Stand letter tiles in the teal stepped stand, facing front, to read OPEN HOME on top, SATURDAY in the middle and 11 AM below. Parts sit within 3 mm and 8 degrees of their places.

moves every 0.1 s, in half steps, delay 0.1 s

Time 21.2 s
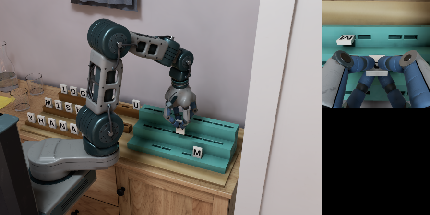C530 R517687541503600506463495593015t500483657i517500656m500517656r483500657e464589499

R522524469
R515518481502500497500
R507510491
hold
hold
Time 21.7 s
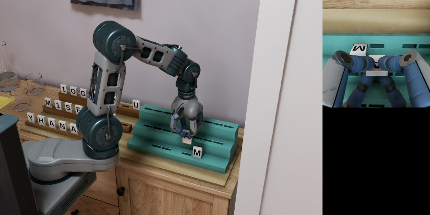C530 R521691536505600508462495593015t500483657i517500656m500517656r483500657e467589497

hold
R500520500
R500540500
R498548499
R498544499
R500534500
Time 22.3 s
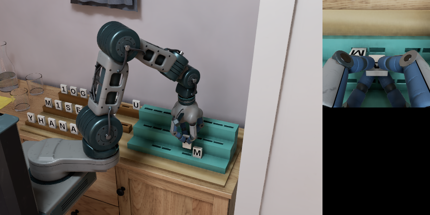C530 R521699536505600508463495593015t500483657i517500656m500517656r483500657e471591500

R499524502
R499518502
R500516500
R500514500
R500510500
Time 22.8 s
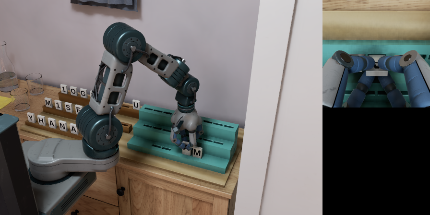C530 R521705536505600508462495593015t500483657i517500656m500517656r483500657e473592502

R500506500
Ri491500496m499490496r512500494
hold
hold
Rt500503498i495500498m500495497r506500497
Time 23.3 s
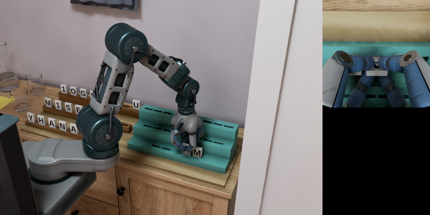C530 R521706536505600508463495593015t500483657i517500657m500517657r483500657e474592502

Rt500499500i499500500m500500499r499500500
Rt500498500i502500500m500502500r498500500
Rt500497500i503500500m500503500r497500500
hold
hold
hold
